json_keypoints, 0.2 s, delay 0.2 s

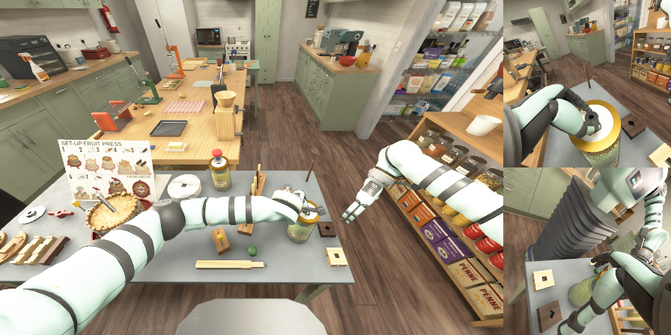R 383 -340 223, 0 1 -100, -57 82 1, 81, tips 13 -22 97, 18 101 98, 3 101 99. L 415 -195 192, -4 -52 -85, -100 8 0, 10, tips 13 -23 105, 13 -54 105, 5 -38 53. Base. Head 0 42. Camera 91 -3 698, 72 0 -69, 0 -100 0
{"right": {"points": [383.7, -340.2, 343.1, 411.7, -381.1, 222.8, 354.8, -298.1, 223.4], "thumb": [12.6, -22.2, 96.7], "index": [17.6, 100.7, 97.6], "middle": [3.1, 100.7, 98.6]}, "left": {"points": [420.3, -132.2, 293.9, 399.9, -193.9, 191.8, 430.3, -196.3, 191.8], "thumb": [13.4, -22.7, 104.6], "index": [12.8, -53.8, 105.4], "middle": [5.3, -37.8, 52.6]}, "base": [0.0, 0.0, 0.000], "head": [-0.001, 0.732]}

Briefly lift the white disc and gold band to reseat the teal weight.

{"right": {"points": [383.6, -340.1, 343.1, 411.6, -380.9, 222.8, 354.8, -298.0, 223.5], "thumb": [12.8, -22.5, 96.6], "index": [17.6, 101.1, 97.1], "middle": [3.6, 101.1, 98.3]}, "left": {"points": [420.5, -131.2, 297.6, 405.3, -193.4, 195.7, 425.3, -195.0, 195.7], "thumb": [15.2, -36.7, 101.1], "index": [14.8, -41.8, 101.9], "middle": [5.3, -37.4, 52.7]}, "head": [-0.003, 0.731]}
